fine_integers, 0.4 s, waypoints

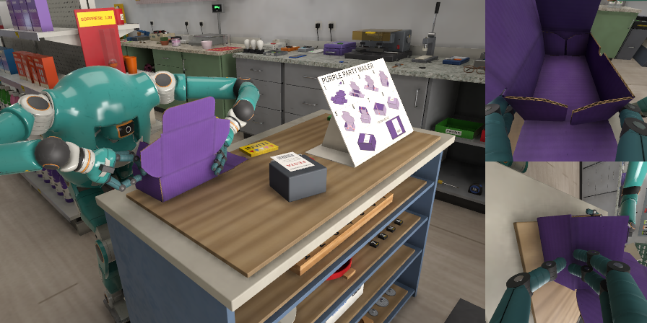R 523 -111 85, -5 83 -55, -3 55 84, 6, tips 0 -8 142, 12 19 145, -12 10 144. L 508 98 47, 3 -85 -52, -100 -4 0, 126, tips 0 81 142, 12 -80 143, -12 -79 144. Base. Camera 1403 -488 513, -70 59 -41, 67 74 -5
52280,-11133,8505,737,-27411,-14782,568,0,-850,14183,1152,1857,14546,-1151,999,14422,50846,9828,4668,16331,-15719,9206,12610,0,8057,14167,1151,-7973,14270,-1152,-7900,14362,0,0,0

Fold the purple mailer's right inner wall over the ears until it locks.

52273,-10957,7202,691,-27411,-14671,1695,0,-1764,14571,1151,1480,14766,-1152,1668,14661,50936,9836,4647,16347,-15706,9191,12610,0,8157,14149,1151,-7973,14370,-1151,-8026,14278,8,-1,2
